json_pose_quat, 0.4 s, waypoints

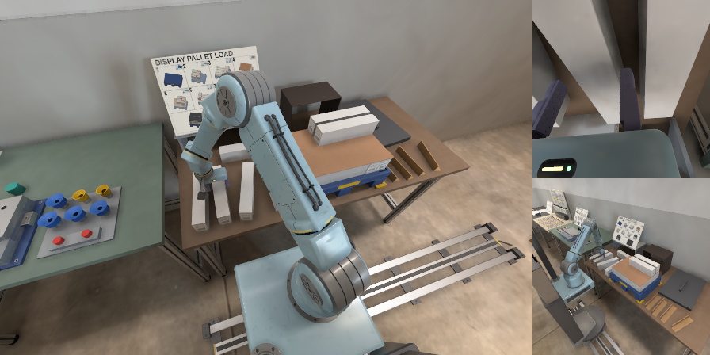R 513 249 93, 0 0 -100, 2 100 0, 65. Base. Camera 11 163 771, 57 -17 -80, -29 -96 0
{"arm": {"position": [0.513, 0.249, 0.093], "rotation": [0.002, -0.012, -1.000, -0.001], "gripper": 0.065}, "base": [0.000, 0.000, 0.000]}

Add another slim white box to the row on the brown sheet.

{"arm": {"position": [0.513, 0.244, 0.062], "rotation": [0.000, -0.011, -1.000, 0.000], "gripper": 0.041}}
